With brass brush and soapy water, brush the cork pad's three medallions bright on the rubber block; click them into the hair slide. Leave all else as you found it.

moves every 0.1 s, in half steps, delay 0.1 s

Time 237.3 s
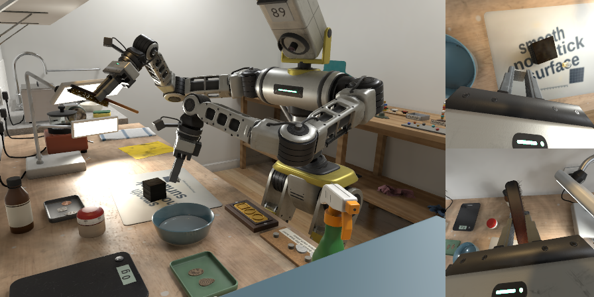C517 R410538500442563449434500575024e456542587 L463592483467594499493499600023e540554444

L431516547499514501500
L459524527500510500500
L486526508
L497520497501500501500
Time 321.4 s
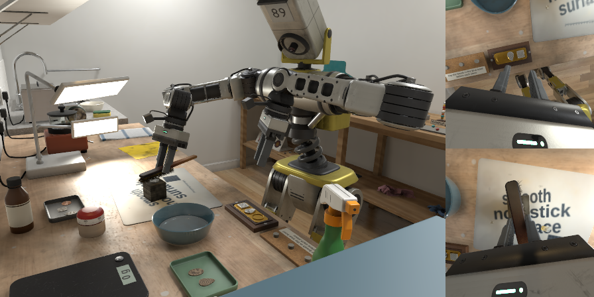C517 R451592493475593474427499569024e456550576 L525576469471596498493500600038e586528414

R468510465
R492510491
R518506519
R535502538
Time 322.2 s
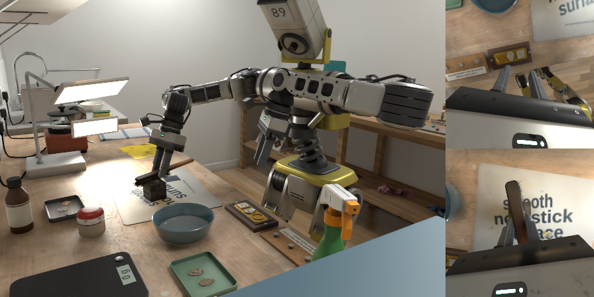C517 R455594497474593473427499568024e457551583 L525576469471596498493500600038e586528414

R526494528
R503488503
R468490465
R441498435
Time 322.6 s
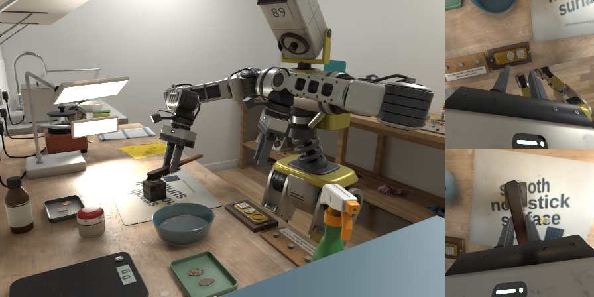C517 R459592501475593474427499568024e457550583 L525576470471596498493500600038e586528414

R432506429
R440508438
R465510464
R489510488
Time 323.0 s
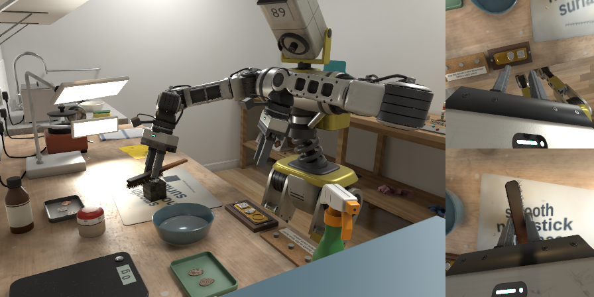C517 R446593487475593474427499568024e457551572 L525576469471596498493500600038e586528414

R499508499
hold
hold
R519502521e498494521
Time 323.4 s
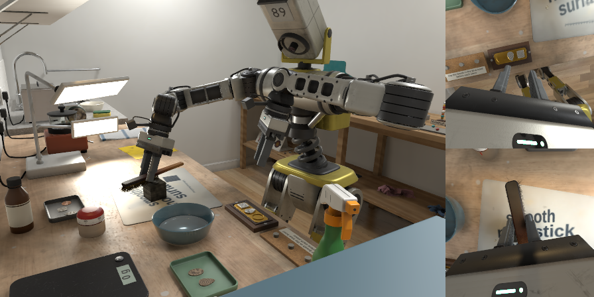C517 R445594486475593474427499568024e457551573 L525576469471596498493500600038e586528414

R539500540
R546500550
R545500549
R543500547
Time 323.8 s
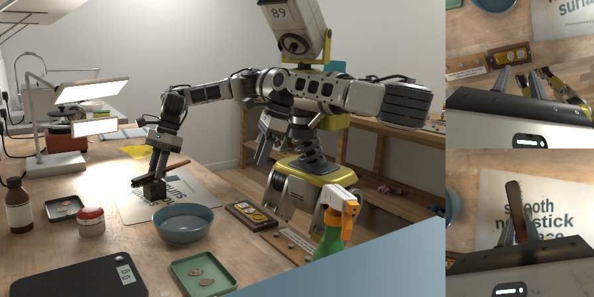C517 R453594494474593473427499568024e457551581 L525576469471596498493500600038e586528414

R543498544
R527492529
R504488504
R468490465
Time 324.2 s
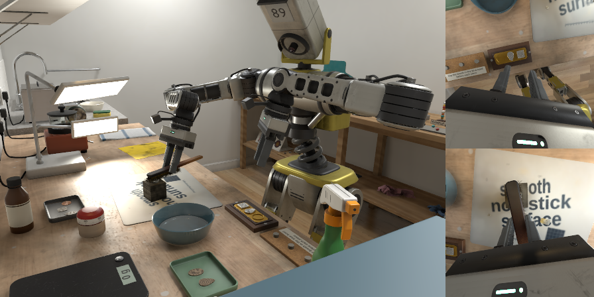C517 R460593502474593474427499569024e457550585 L525576470471596498493500600038e586528414

R441498435
R432506429
R440508438
R465510464
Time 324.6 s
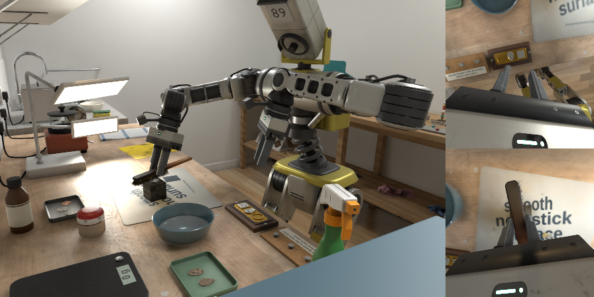C517 R448593489475593474427499568024e456550574 L525576469471596498493500600038e586528414

R492512491
R518508519
R536502540
R545500549
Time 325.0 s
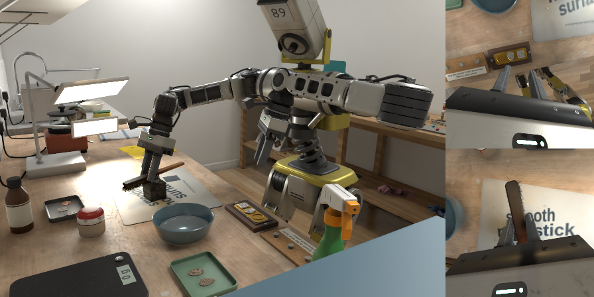C517 R448594489474593473427499568024e456551576 L525576469471596498493500600038e586528414

R546500550
R546500547e501492540
R543498544
R527494529
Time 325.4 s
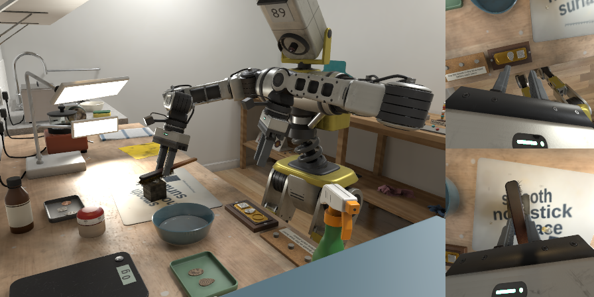C517 R458594499474593473427499568024e457550585 L525576469471596498493500600038e586528414

R504488504
R468490465
R439498434
R431504428
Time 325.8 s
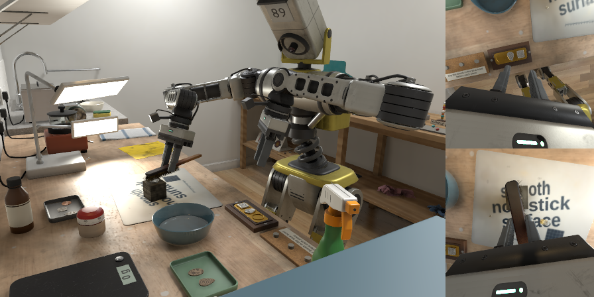C517 R455592497475593474427499568024e456550580 L525576470471596498493500600038e586528414

R442508439
R468510465
R492510491
R518506519
